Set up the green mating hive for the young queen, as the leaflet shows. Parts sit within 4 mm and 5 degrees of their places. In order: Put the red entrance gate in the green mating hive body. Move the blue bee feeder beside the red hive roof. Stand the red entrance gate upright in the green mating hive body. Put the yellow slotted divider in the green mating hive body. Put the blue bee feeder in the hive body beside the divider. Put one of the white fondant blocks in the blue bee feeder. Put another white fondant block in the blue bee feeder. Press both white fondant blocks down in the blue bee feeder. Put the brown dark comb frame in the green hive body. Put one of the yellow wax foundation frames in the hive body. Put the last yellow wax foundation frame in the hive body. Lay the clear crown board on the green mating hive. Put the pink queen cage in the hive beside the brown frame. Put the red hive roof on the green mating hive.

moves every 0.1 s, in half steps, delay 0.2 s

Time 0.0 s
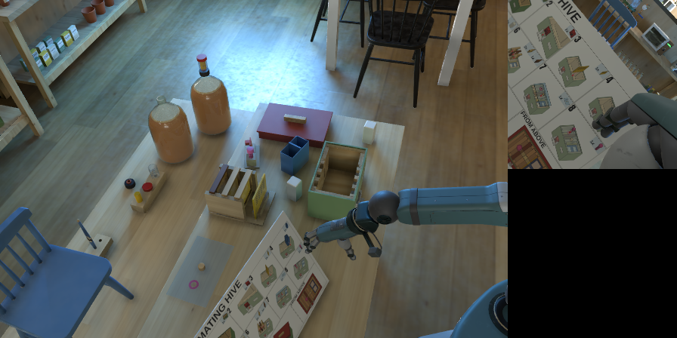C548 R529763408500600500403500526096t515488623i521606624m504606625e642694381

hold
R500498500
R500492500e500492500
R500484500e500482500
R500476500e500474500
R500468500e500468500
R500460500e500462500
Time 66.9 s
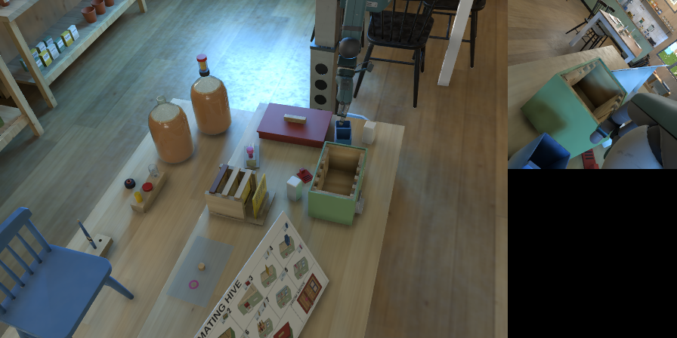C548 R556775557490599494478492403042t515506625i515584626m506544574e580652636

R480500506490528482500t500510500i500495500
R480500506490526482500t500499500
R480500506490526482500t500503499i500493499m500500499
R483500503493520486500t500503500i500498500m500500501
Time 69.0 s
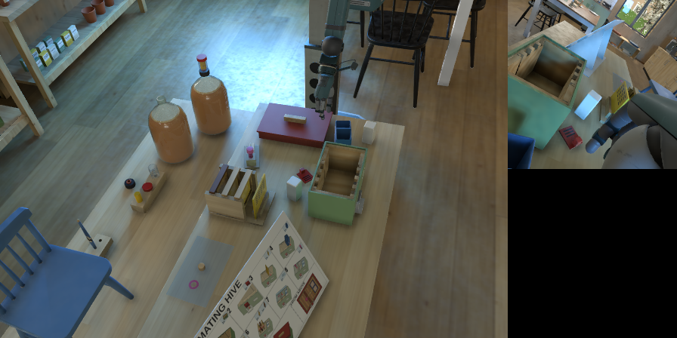C548 R543775561508598484447490416020t515522624i515571625m506543574e569653640

hold
R481518474496510494500
R461538447491522485500
R448548432489528480500
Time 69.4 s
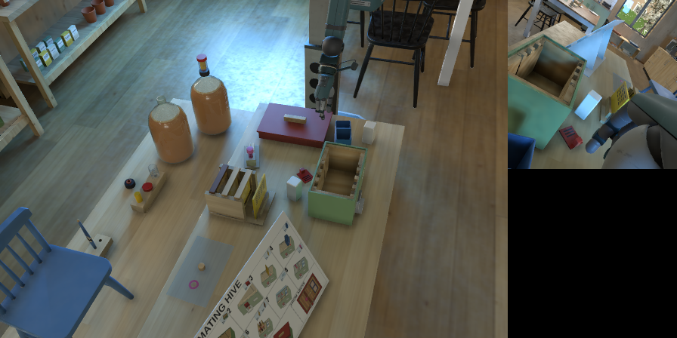C548 R543775561508598484447490416020t515522624i515571625m506543574e569653640

R446548431489528482500
R447546434487528481500
R446546436487528481500
R444548435487526481500
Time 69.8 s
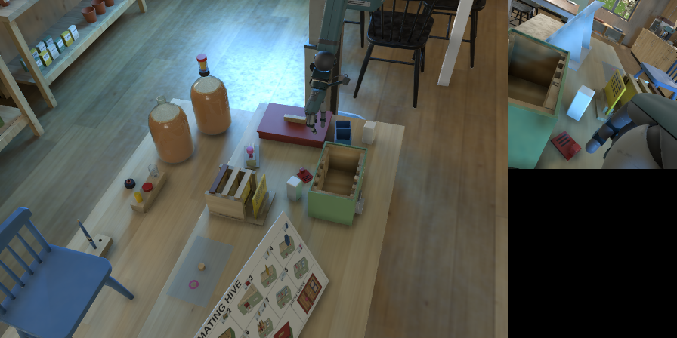C548 R534784548516596476432493427020t515522624i515571625m506543574e564667634

R443550437486526483500
R450560446487522485500
R461564460490518489500
R477546478494510493500
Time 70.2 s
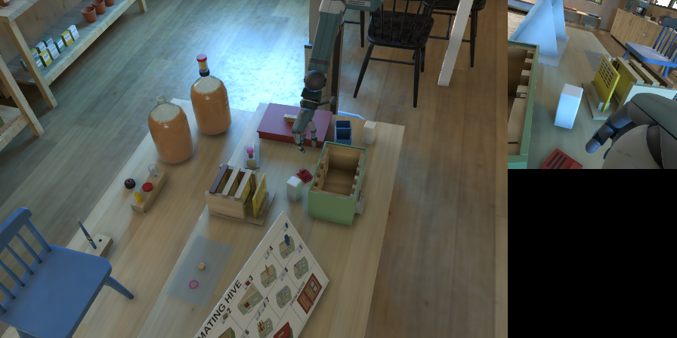C548 R524794534523591465419498441020t515522624i515571625m506543574e560687630

R488518492
hold
hold
R498526499498502499500
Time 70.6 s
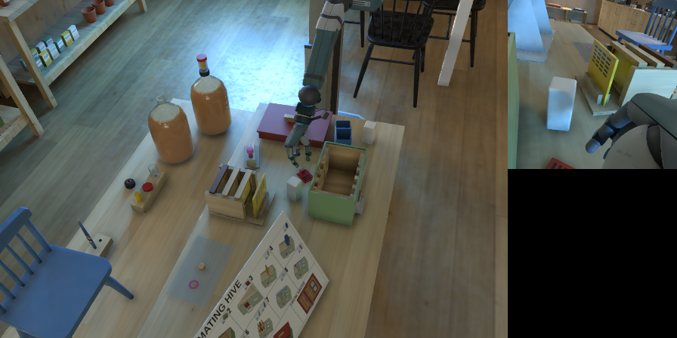C548 R519803529525588459415500448020t515522624i515571625m506543574e559704630

R498550499496502498500
R499554502
R500536500
R500524500
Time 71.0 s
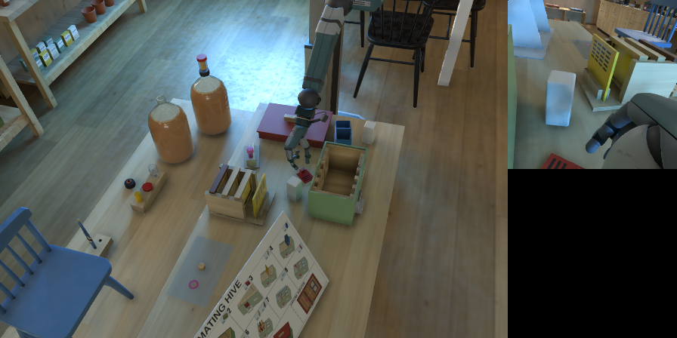C548 R518808529525587458414500449020t515522624i515571625m506543574e559709631

R500518500
hold
hold
hold
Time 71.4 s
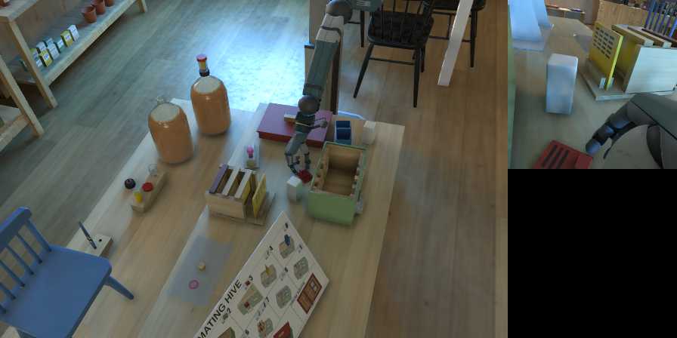C548 R518814528525587458414500449020t515522624i515571625m506543574e559717632

Rt500504500i500496500
hold
Rt500504500i500496500
Rt500504500i500496500
Rt500499500i499500500
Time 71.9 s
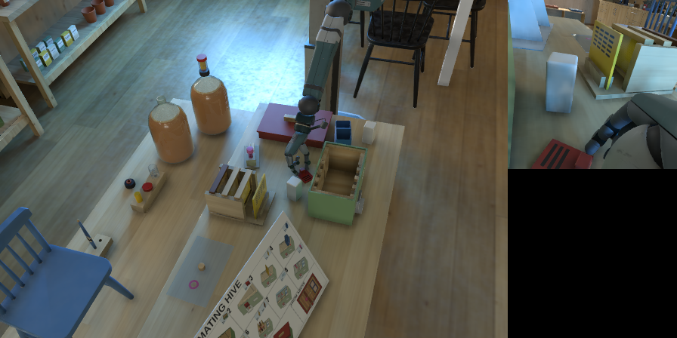C548 R518814528525587458414500449016t515525624i516568625m506543574e559718632

Rt500504499i500496499m500500499
Rt501509498i501491498m500500497
Rt501514497i502486497
Rm500500497
Ri502486496m500500497
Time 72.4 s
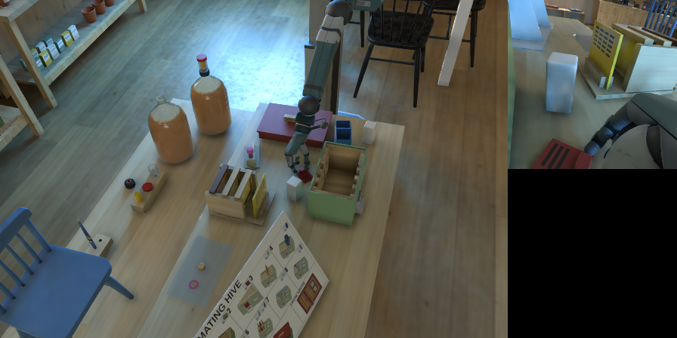C548 R518814528525587457414500449015t515526624i515567625m506544573e559718632

Rm500500497
R500492500m500500497
R500480500m500500497
R500462500
R498448504m500500497
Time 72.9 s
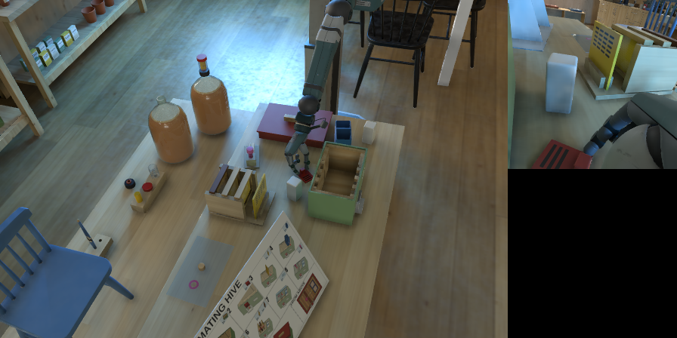C548 R518813529525587458414500449015t515525625i516567626m506544568e559717632

R498430514500498504500
R497418531502494510500m500500497
R497416554503488517500
R501422571504484524500
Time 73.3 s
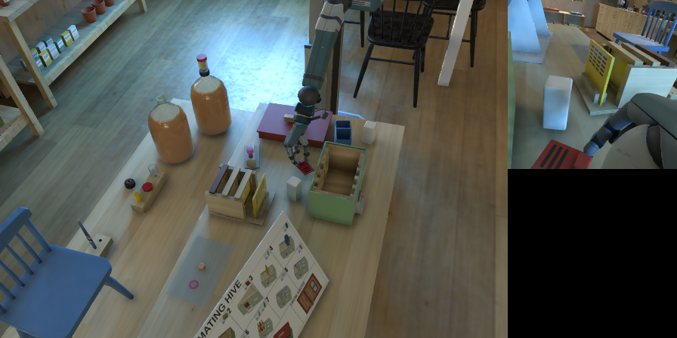C548 R518801530524587457415498448015t515525625i516566626m506544565e558703630

R506426578505480527500m500501499
R512426574506480529500
R526430563505478528500
R543434550505476528500
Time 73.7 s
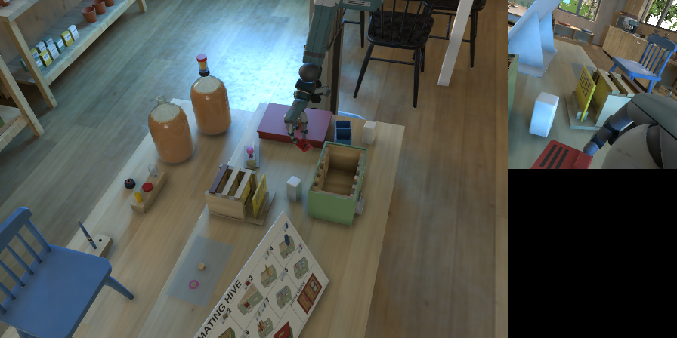C548 R517785545513592462422485439015t515525625i516566626m506544563e557678634

R561440535503474528500
R573446523501472527500
R583452511499472526500
R590454506498472523500
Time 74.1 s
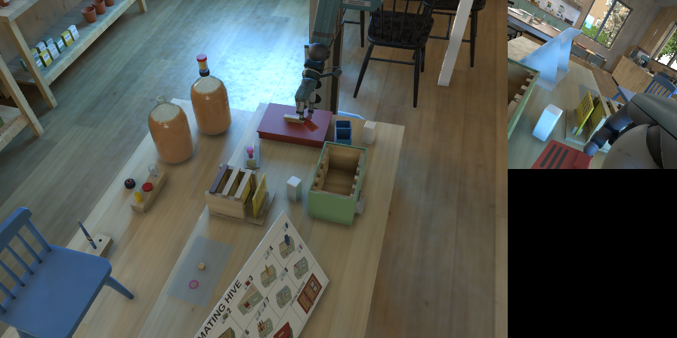C548 R526772555500593464438472426015t515525625i516566626m506545563e561659639

R595456504498472523500
R597456505497470525500
R596458507495472524500
R591460509494474522500
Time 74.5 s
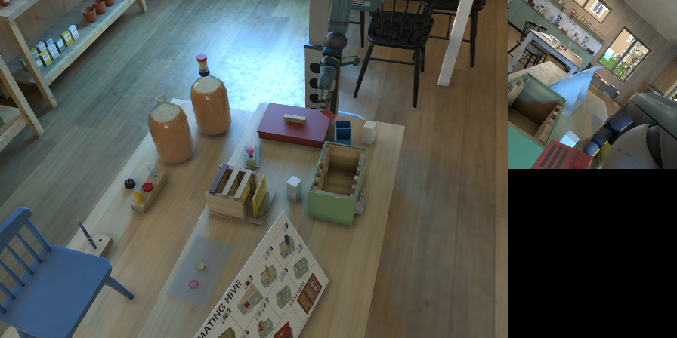C548 R543762557491592462461462417015t515525625i516566626m506545563e570649642

R558474507496484514500
hold
R505500498
R502502496501500498500
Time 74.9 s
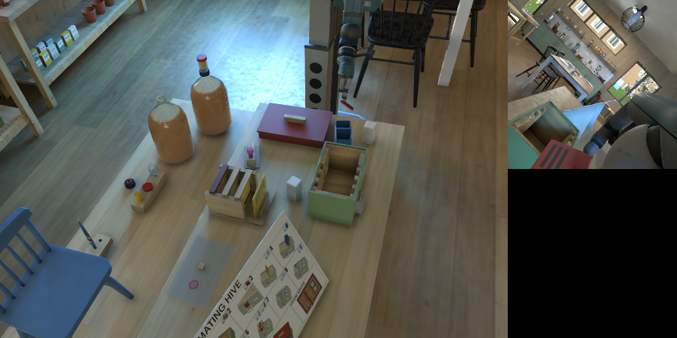C548 R558756558485589457479455413015t515525625i516566626m506545563e578643645

hold
hold
R532500508501488512500
R563500516505476522500
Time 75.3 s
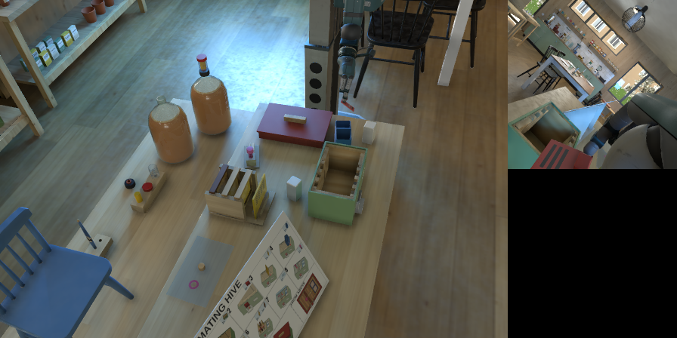C548 R558756558486589457479455413015t515525625i516566626m506545563e579643645

R579500521505472527500
R579500521505472528500
R578502522503470528500
R577502524503470528500
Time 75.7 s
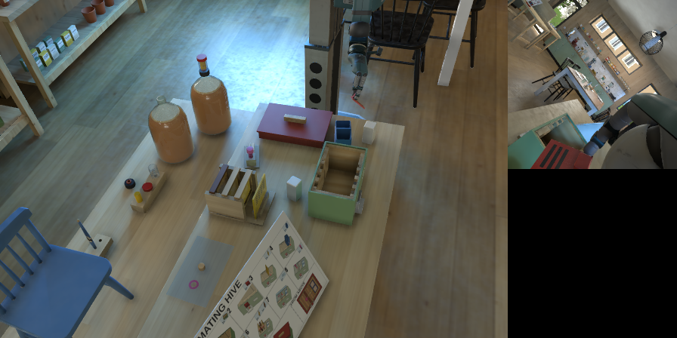C548 R570756561479588457499456410015t515525625i516566626m506545563e583641645

R575502528503472528500
R573500529501472527500
R572500531501472527500
R571502532501472527500
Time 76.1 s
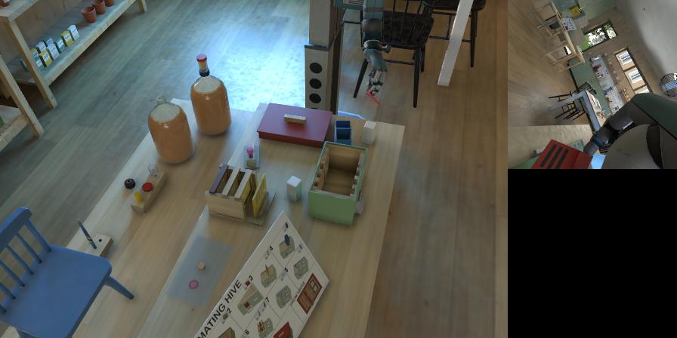C548 R584756566470583453526460412015t515525625i516566626m506545563e590639646

R569504536499472526500
R567502537498472528500
R564502538498472528500
R561502539496472527500
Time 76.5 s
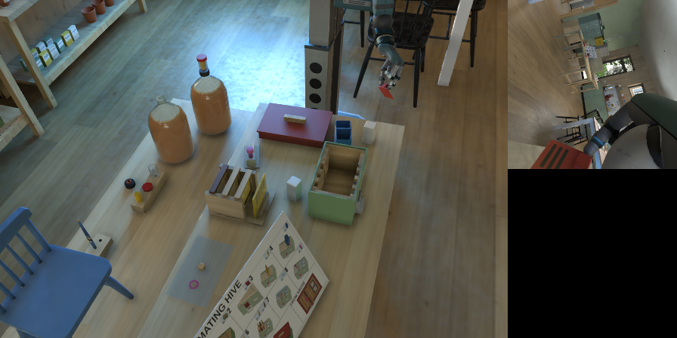C548 R598756573465577446551467420015t515525625i516566626m506545563e597638647

R560502541496472527500
R555502538495472526500
R537502526497482516500
hold
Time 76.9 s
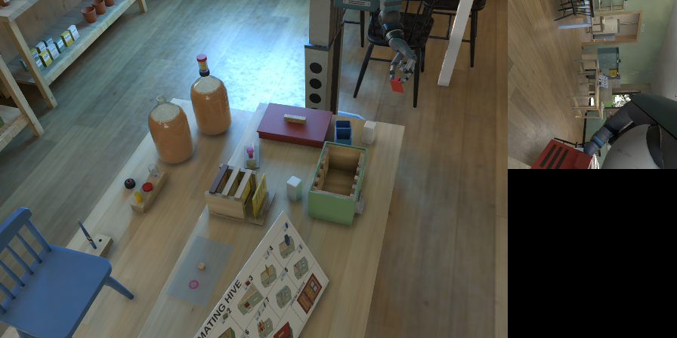C548 R610756581462568437571478433015t515525625i516566626m506545563e604637648

hold
hold
B503500500
B512500501
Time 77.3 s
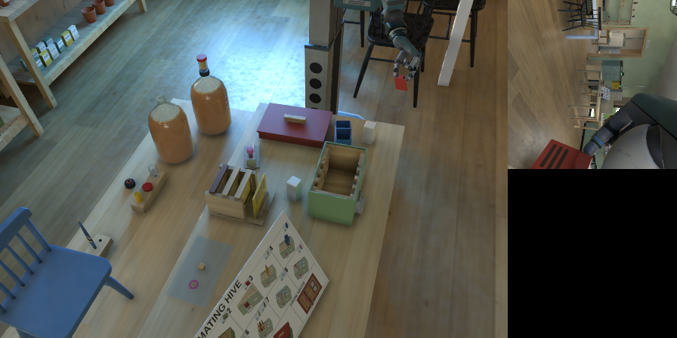C548 R613756583462565434576481437015t515525625i516566626m506545563e606637648

B525500502
B538500503
B549500503
B558500504
